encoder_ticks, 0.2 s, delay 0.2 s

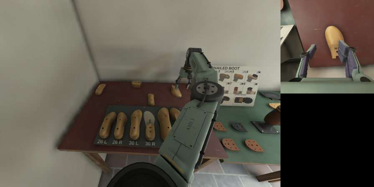R joints 44 104 -102 38 108 -94 -2, 852 -297 907, 0 0 -100, 8 100 0, 67. Torso joints 613. Base. Camera 240 3 1351, 76 3 -65, 4 -100 0
2552,3236,893,2481,3276,973,2021,67,613,0,0,2048

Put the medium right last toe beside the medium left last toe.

2555,3237,894,2483,3277,974,2020,67,613,33,33,2048
